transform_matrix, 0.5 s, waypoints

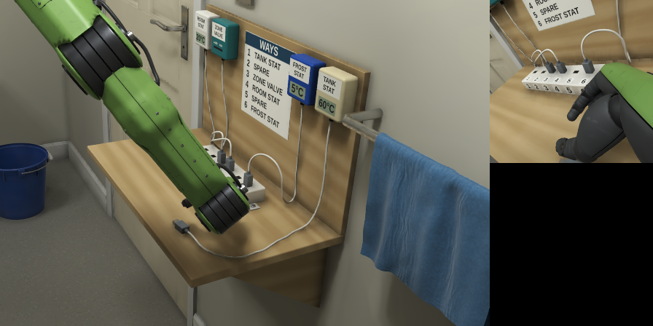R 156 -518 67, 52 65 -55, 78 -63 -1, 14, tips 15 26 124, 15 68 125, 6 43 74, -10 40 66. Camera -823 -659 621, 90 5 -43, 8 -100 6
matrix: 0.358 0.776 0.519 0.156 0.421 -0.630 0.653 -0.518 0.834 -0.015 -0.552 0.067; gripper: 0.014; thumb: 0.015 0.026 0.124; index: 0.015 0.068 0.125; middle: 0.006 0.043 0.074; ring: -0.010 0.040 0.066

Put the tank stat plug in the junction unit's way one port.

matrix: 0.397 0.709 0.583 0.105 0.382 -0.705 0.597 -0.530 0.835 -0.014 -0.551 0.068
